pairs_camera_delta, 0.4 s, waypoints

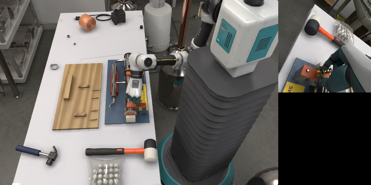R -7 50 1308, 0 67 74, -14 74 -66, 4, tips 15 33 124, 16 60 126, 7 45 62, -10 43 56, -22 41 51. Base. Camera 1870, 0 -66 -76

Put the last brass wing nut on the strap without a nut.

position x=+0 y=+2 z=+2 rotation rx=+0.0 ry=-0.1 rz=+0.0 grip=+6 thumb thumb_x=+0 thumb_y=-5 thumb_z=+0 index index_x=-1 index_y=+4 index_z=+0 middle middle_x=+0 middle_y=+0 middle_z=+0 ring ring_x=-1 ring_y=-1 ring_z=+0 little little_x=+0 little_y=+0 little_z=+0 | base forward=+0 left=+0 turn_left=+0.0
